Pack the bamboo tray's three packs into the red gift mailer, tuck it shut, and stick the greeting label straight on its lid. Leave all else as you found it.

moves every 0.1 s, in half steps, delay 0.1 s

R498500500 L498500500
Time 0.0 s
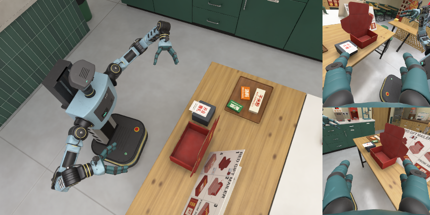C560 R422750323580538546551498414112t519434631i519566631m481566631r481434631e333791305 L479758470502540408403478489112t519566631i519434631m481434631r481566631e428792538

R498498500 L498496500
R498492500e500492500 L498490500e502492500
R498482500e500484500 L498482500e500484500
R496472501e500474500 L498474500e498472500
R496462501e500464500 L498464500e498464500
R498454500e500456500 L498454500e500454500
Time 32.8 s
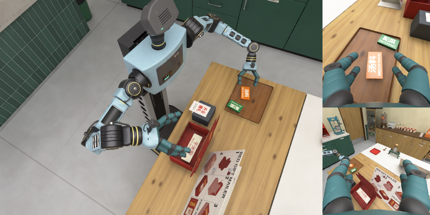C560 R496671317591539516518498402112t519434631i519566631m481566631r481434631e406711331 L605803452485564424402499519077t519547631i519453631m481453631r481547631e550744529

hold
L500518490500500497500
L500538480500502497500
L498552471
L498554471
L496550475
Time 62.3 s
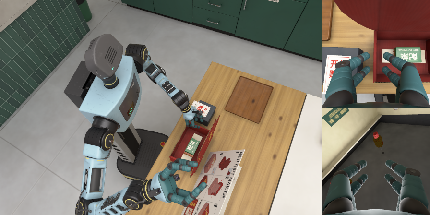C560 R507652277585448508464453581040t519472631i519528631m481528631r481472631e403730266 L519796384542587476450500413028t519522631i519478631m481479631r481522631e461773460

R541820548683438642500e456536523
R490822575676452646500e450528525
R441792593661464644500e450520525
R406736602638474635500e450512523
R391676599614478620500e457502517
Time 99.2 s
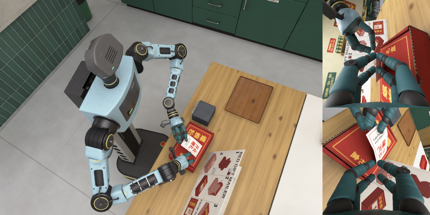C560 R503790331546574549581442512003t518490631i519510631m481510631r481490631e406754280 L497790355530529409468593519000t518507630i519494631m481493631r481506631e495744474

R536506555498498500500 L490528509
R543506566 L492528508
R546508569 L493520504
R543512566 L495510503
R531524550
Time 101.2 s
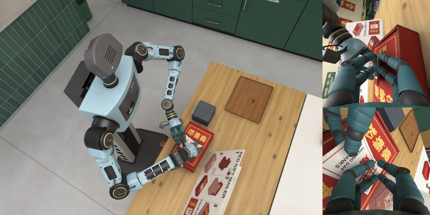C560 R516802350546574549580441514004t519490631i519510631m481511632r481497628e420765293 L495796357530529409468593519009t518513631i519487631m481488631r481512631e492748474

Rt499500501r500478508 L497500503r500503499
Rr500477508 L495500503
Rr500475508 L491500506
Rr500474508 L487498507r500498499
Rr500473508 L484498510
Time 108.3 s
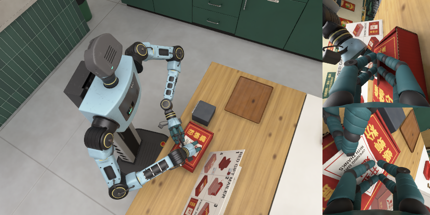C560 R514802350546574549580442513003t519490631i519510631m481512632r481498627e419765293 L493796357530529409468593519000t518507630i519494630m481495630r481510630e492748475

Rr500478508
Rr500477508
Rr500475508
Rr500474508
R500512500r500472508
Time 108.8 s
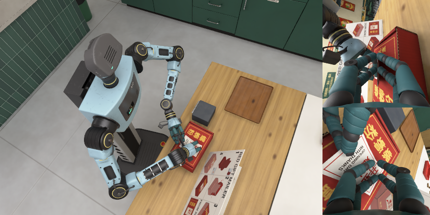C560 R514802350546574549580442513004t519490631i519510631m481512632r481497628e419765293 L493796357530529409468593519000t518507630i519494630m481495630r481510630e492748475

Rt499500500r500471508 L502500500
Rr500469509
Rr500468509
Rr500466508
Rr500465508
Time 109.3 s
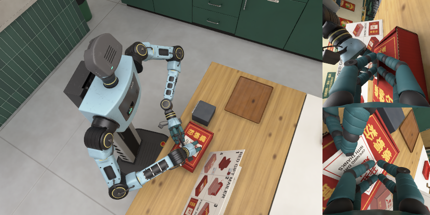C560 R514801350546574548580441513004t518490631i519510631m481511632r481496629e419765293 L493796357530529409468593519000t518507630i519494630m481495630r481510630e492748475

Rr500464508
Rr500463508
Rr500461507
Rr500460507 Lt500499500i500502499
Lt500503500i500498500m500497500r500501500
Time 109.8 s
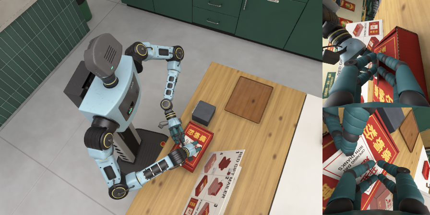C560 R514801350546574548580441513004t518490631i519510631m481511632r481496629e419765293 L494796357530529409468593519000t518507630i519494630m481495630r481510630e492748475

Rr500459507 Lt500506501i500493501m500492501r500503501
Rr500458507 Lt500507501i500492501m500491501r500504501
Rr500457506 Lt500504501r500504501
Rr500456506 Li500497500
L498500500r500502501
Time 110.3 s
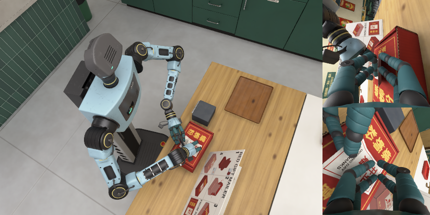C560 R514801350547574548580441513004t518490631i519510631m481511631r481495629e419765293 L494796357530529409468593519011t518514631i519486631m481487631r481513631e492748475

Rr500455505 L495500503r500502501
Rr500454505 L491500504
Rr500454505 L489500507r500501500
Rr500454505 L487500507
Rr500454505 L485500508r500498499
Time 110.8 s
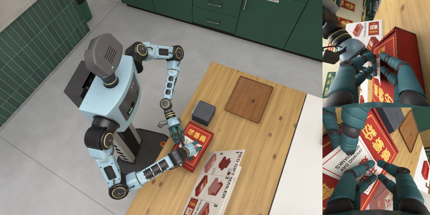C560 R515801350547574548580441514004t518490631i519510631m481511631r481494629e419765293 L493796358530529409468593519011t518514631i519486631m481486631r481518632e491748475

Rr500453505 L485498508r500496498
Lr500495498
Rr500453504 Lr500494497
Rr500452504 Lr500493497
Lr500496498
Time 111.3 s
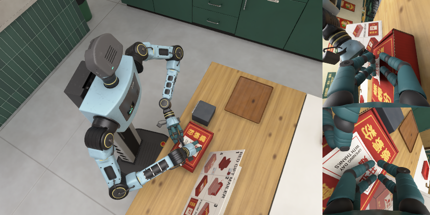C560 R515801350547574548580441514004t518490631i519510631m481511631r481494629e419765293 L491796359530529409468593519011t518514631i519486631m481486631r481515631e491748476

Rr500452504 Lr500499500
Lr500501501
Rr500452504
L501500496
hold
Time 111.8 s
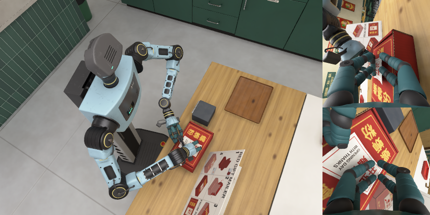C560 R515801350547574548579441514004t518490631i519510631m481511631r481493629e419765293 L491796359530529409468593519011t518514631i519486631m481486631r481514631e490748477

hold
hold
hold
L487498505
R496516499 L477494514
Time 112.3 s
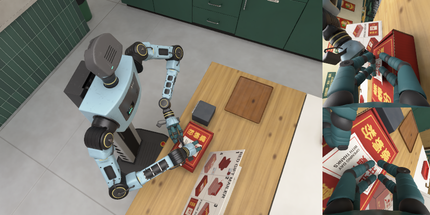C560 R515801350547574548579441514004t518490631i519510631m481511631r481493629e419765293 L491796359530529409468593519011t518514631i519486631m481486631r481514631e491748476

R494504499 L482478517
R492490502 L498462517t500506500i500494500m500495500r500505500
R478482510 L530454532t500518500i500482500m500483500r500517500
R464484521 L557458554t500523500i500477500m500477500r500523500
R453496528r500467501 L576462574
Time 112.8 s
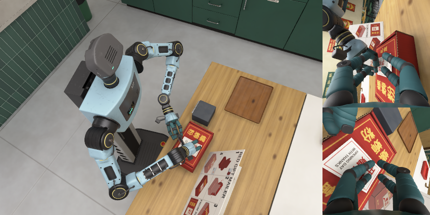C560 R513798351546574548580441514004t518490631i519510631m481511631r481478633e419764292 L491790364530530409468593520032t518525632i519477631m481477631r481523632e490745481

R452508530r500474501 L584464582
R465524523r500481501 L587464584
R479534514r500484502 L587466584
R491538506r500486502 L583468578
R497540505r500485503 L578472573i500499500
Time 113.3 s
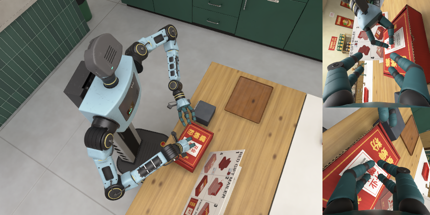C560 R506798355546575548580442514004t518490631i519510631m481511631r481480633e414765292 L509781382530529409468593519059t518538631i519463631m481463631r481537631e484730497

Rr500483504 L566480560
R505528505r500480505 L550486543
Rr500477506 L531492523
hold
Rr500474507
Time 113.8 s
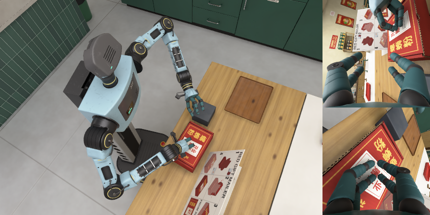C560 R505801355546575548580442513004t518490631i519510631m481511631r481492630e413765293 L520777393530529409468593520059t518538631i519462631m481463631r481538631e479721502

R507516502
R507504502r500473507
R505492505r500472507
R491484513r500472507 L504502499
R473484523r500475505
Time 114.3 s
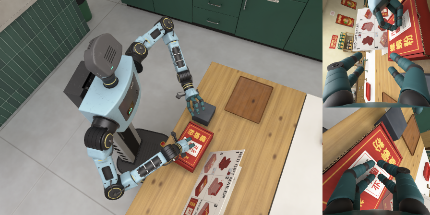C560 R506800355546575548580442513004t518490631i519510631m481511631r481487633e414765293 L521777393530529409468593519059t518538631i519462631m481463631r481538631e479721502

R456492529r500479503
R452504530r500484502
R464518521r500489501
R480528511r500493500
R493534504r500493500
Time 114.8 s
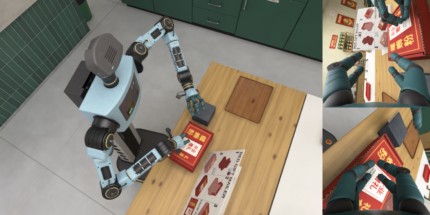C560 R499799360546574548580442513004t518490631i519510631m481511631r481482634e410765293 L521777393530529409468593519059t518538631i519462631m481463631r481538631e479721503

R499534502r500491501
R500528502r500489503
hold
hold
Rr500481507
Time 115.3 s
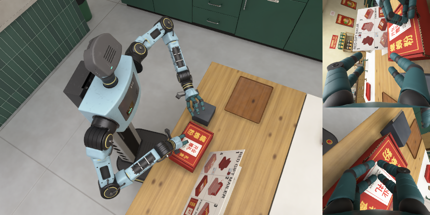C560 R497802361546575548580442513004t518490631i519510631m481511631r481494628e408766294 L520777393530529409468593519059t518538631i519462631m481463631r481538631e479721502

Rr500480508
R506510500r500479508
R505490497r500477508
R508466490t500494500i500506500m500505500r500469506
R508438467t500482500i500518500m500517500r500456501
R508416440t500474500i500527500m500527500r500448493
R507404426t500479500r500469494
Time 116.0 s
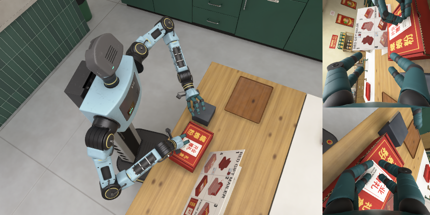C560 R499797359545575549581443513016t518483631i519515631m481515632r481472635e409764292 L521778393530529409468593519059t518538631i519462631m481463631r481538631e479721502

R506406424r500500498
R507422438r500516501e505466464
R507442453r500517502e504476476
R504468474r500511501
Ri500501500r500505500
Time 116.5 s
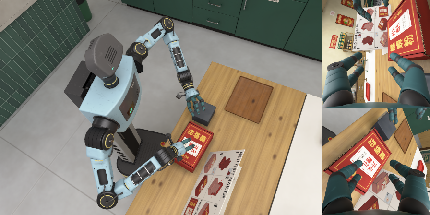C560 R501779344545575549581442513058t518463631i519537631m481538631r481457631e411756282 L521777393530529409468593519059t518538631i519462631m481463631r481538631e479721502

R497496497
hold
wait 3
L498498500
L496498501
hold
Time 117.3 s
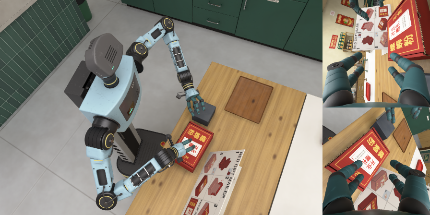C560 R501777343545575549581442513059t518463631i519538631m481538631r481462631e411755281 L521777393530529409468593519059t518538631i519462631m481463631r481538631e479721502

hold
hold
hold
hold
hold
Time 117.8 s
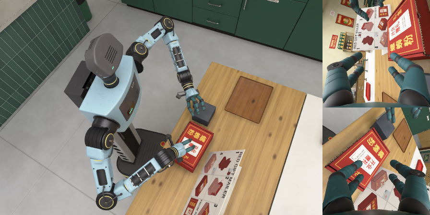C560 R501777343545575549581442513059t518463631i519538631m481538631r481462631e411755281 L521777393530529409468593519059t518538631i519462631m481463631r481538631e479721503

hold
hold
hold
hold
hold
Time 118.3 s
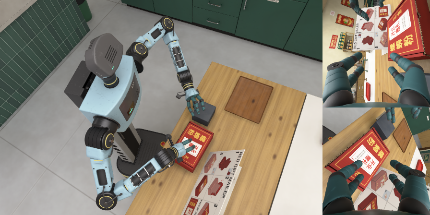C560 R501777343545575549581442513059t518463631i519538631m481538631r481462631e411755281 L521777393530529409468593519059t518538631i519462631m481463631r481538631e479721503

done
